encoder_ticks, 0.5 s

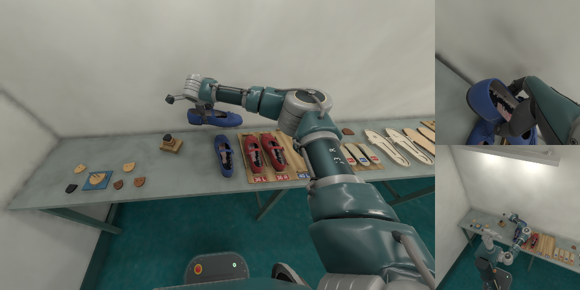R joints 90 15 -94 75 52 -78 62, 681 -1 179, 0 -21 -98, 100 -2 0, 60, tips 15 3 125, 24 78 125, 6 80 125, -10 43 56, -22 42 50. Torso joints 680. Base. Head -5 50. Camera 132 -9 617, 64 -5 -77, -9 -100 0
3070,2224,974,2901,2642,1163,2756,60,15,3,125,24,78,125,6,80,125,-10,43,56,-22,42,50,680,0,0,2048,1991,2617

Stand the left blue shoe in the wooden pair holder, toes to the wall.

3071,2222,974,2900,2642,1161,2756,46,17,46,118,22,57,121,5,60,119,-10,43,55,-22,42,50,680,0,-121,2048,1990,2618
